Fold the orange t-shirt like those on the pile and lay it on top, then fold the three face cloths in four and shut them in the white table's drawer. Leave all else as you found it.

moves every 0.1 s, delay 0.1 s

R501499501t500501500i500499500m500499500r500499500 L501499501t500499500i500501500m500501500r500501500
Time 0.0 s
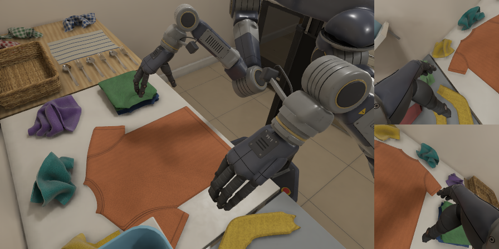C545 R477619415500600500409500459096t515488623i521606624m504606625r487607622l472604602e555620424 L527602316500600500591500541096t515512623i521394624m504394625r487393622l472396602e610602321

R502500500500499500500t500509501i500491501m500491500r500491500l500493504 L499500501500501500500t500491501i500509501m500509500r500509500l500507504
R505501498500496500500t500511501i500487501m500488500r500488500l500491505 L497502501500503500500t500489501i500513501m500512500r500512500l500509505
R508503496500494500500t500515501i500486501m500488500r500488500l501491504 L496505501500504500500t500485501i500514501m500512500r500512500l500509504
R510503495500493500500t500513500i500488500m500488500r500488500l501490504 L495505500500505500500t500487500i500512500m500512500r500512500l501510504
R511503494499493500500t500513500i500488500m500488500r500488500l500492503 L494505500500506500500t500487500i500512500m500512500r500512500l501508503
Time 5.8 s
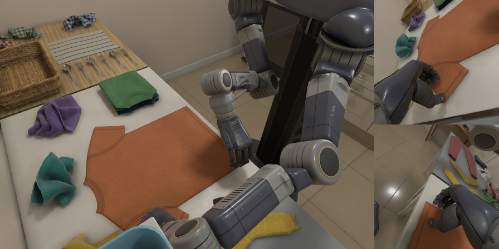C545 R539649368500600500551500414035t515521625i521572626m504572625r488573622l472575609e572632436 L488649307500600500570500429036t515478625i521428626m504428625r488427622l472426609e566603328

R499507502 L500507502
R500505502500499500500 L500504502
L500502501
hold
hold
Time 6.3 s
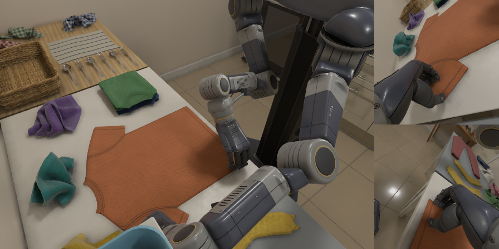C545 R539653369500600500552500415035t515522625i521572626m504572625r488573622l472575609e572633437 L487653307500600500570500429036t515479625i521428625m504428625r488427622l472426609e565603329

hold
Rt500499500
Rt500506500i500494500m500495500r500495500l500495500 Lt500493500i500505500m500505500r500505500l500504500
R500501502 L500500503
R499501503i500494500m500495500r500495500l500495500 L499501504i500506500r500505500l500504500
R499501504t500506500i500494500m500495500r500495500l500495500 L500501503t500494500i500506500m500505500r500505500l500505500
R499502504t500505500i500494500m500495500r500495500l500495500 L500501503t500495500i500506500m500505500r500505500l500505500
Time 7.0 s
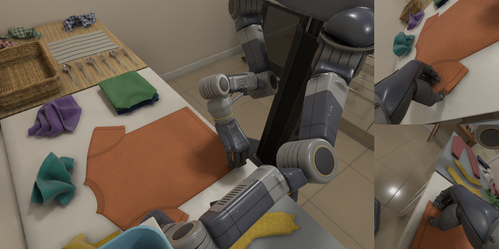C545 R538653369500600500552500415025t515526625i521566626m504567625r488568622l472570609e572633437 L487653308500600500570500429025t515473625i521433626m504433625r488432622l472430610e565604329

R499502503t500505500i500494500m500495500r500495500l500494500 L500501503t500495500i500506500r500505500l500505500
R498502503t500506500i500494500m500495500r500495500l500494500 L499501503t500494499i500506499m500505500r500505500l500506500
R498502504t500506500i500494500m500495500r500495500l500494500 L499501503t500494499i500506499m500505500r500505500l500506500
R499502504t500506500i500494500m500495500r500495500l500494500 L499501503i500506500r500505500l500506500
R499502503t500506500i500493500m500495500r500494500l501494500 L499501503t500496500m500505500r500505500l500506500
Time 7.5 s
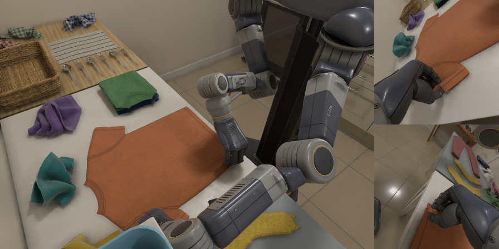C545 R538653371500600500552500415010t515533625i521557626m504559625r488560622l472561609e571633438 L486653309500600500570500429010t515465624i521441625m504440625r488440622l472439610e565604330

R499502503t500507499i500493499m500495500r500494500l501494500 L500501503t500497500i500505500m500504500r500505500l500506500
R499503503t500507499i500492498m500495500r500494500l500494500 L500501504t500497500i500506499m500504500r500505500l500506500
R499503503t500508499i500493498m500494500r500494500l500494500 Lt500496500i500506500m500505500r500505500l501506500
Rt500502499m500494499r500494500l500495500 Lt500495500i500505500r500505500l501506500
Rt500502499i499497499m500493499r500495499 Li500506499m500505500r500506500
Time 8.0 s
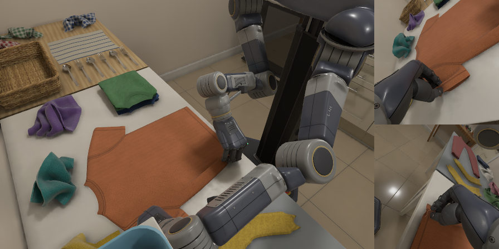C545 R537653372500600500552500415001t515537625i522553626m504553626r487551622l472551610e571634438 L485653310500600500570500429001t515463625i521448626m504446625r488447622l472448610e565604330

Rt501513496i499492497m500496498 Lt500498499m500506499
Rt503531488i498484493m501493496 Li500504499
Rt506545476i497475488m501490493r500499500 Lt501487496i499508497m500503498
Rt507547471i495473486m501488492 Lt503470488i498516493m501506496
Rt508545472i494476487 Lt506455476i497524488m501510494
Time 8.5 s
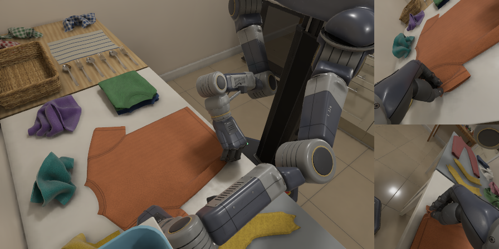C545 R537653372500600500552500415000t514541625i523550626m503552626r487547621l472549610e571634438 L485653310500600500570500429000t515464625i521450626m504450625r488453622l473451610e565604330

Ri495474486m502486493 Lt507452471i497527486m501511493
hold
hold
Rt509545472 Lt508454472m501512493
hold
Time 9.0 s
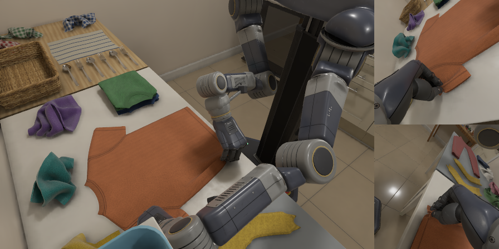C545 R537653372500600500552500415000t513541624i522550626m501551625r487547622l472549610e571634438 L485653310500600500570500429000t514461625i522449626m504449625r488453622l473451610e565604330

hold
hold
R499500502 L500497502499500500500
R499499502499500499500 L499492503499500499500
R499497503498500498500 L498488504499500499500
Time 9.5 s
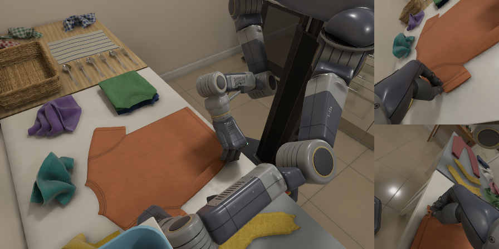C545 R537653372500600500552500415000t513542624i522551626m501551626r487547622l472549610e571634438 L485652310500600499570499429000t515461625i522449626m507449625r488453622l473451610e565605330

R499495504497501498500 L497485506498500499500e499491497
R499494504497501499500i496473485m504486492 L497484508498500498500
R500494503497500499500 L497483508498500498500
R499494504497500498500 L495482510498500498500
R498493505497500498500i496472485 L493481513498500498500
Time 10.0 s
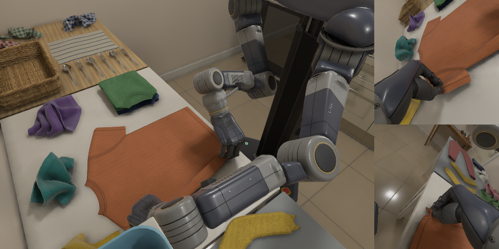C545 R536650373503600494552494415000t513543624i522551626m503552626r487547622l472549610e571634438 L483644313504600496570495429000t515461625i522449626m508448625r488453622l473451610e564601329

R497493506496500498500m502485492 L491481515498500498500
R496493507496500497500 L489481517497500498500
R496494507496500497500 L488482520497500497500
R496494508496500498500 L487483522497500497500
R496495509496500498500 L485486524497500497500
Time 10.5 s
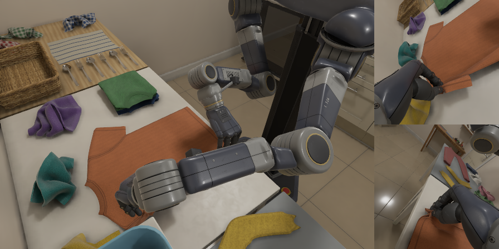C545 R534647375508599487551485416000t513543624i522551626m504552626r487547622l472549610e570634438 L477634322508599492570488429000t515460625i522449626m508448625r488453622l473451610e560596330

R495495509496500497500 L484488525497500497500
R495496509495500497500e499499498 L483491527497500497500
R495496510495500497500 L483494527497500498500
R495497510496500497500 L482497528497500498500e481491514
R494499510496500497500 L482500528497500497500e480490517
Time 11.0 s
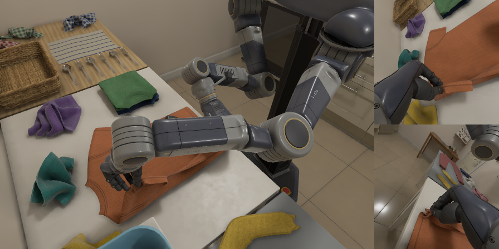C545 R532644380513597479550475417000t513543624i522551626m504552627r487547622l472549610e570635439 L468630335513598486569481430000t515460625i522449626m508448625r488453622l473451610e551592336

R495500510495500497500 L483503527497500497500e480491518
R495501509495500498500 L484505526497500498500e480495519
R495502509496500498500 L485508524497500498500
R496502508496500497500 L486511522497500498500
R496503507496500497500 L488513520497500498500
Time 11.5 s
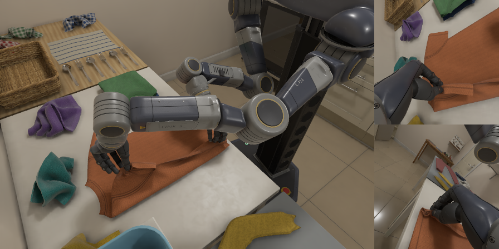C545 R529645384518594471549466420000t513543624i522551626m504552627r487547622l472549610e569636440 L459633348519596481568473431000t515460625i522449626m508448626r488453622l473451610e540588346

R497503507496500498500 L490513518498500498500
R498503506497500498500 L491514515498500498500
R498504505497500498500 L493514513497500498500
R498504504497500498500 L495513511497500498500
R499503504497500498500 L496513509498500498500
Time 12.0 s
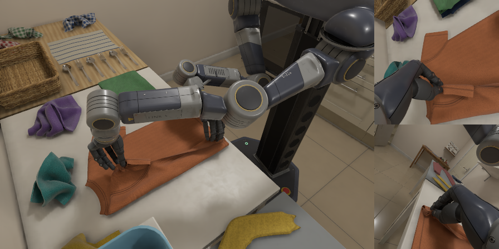C545 R527647387522591465547458422000t513543624i522551626m504552627r487547622l472549610e568638442 L453641356523594476566467433000t515460625i522449626m508448626r488453622l473451610e533588357

R499503503497500498500 L497512507
R500503502e497505504 L499510506498500499500
R500503502498500499500e496507507 L501506504
R500502502e496505506 L501502503
R500501501499500499500e497502503
